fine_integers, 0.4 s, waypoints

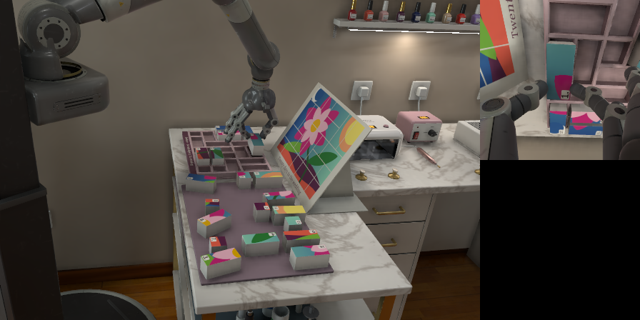R 718 -69 89, 5 8 -100, -82 57 0, 32, tips 0 -30 175, 30 99 175, 0 25 177, -30 95 176. Base. Camera -403 -1050 717, 66 61 -44, 70 -71 6
71841,-6894,8875,-14180,27117,678,3176,0,-3002,17545,3034,9917,17490,0,2504,17746,-3034,9522,17590,0,0,0

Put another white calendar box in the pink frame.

71733,-6808,7865,-14244,27177,232,1719,0,-2073,17256,3034,9881,17508,0,1234,17349,-3034,9485,17606,6,0,-1
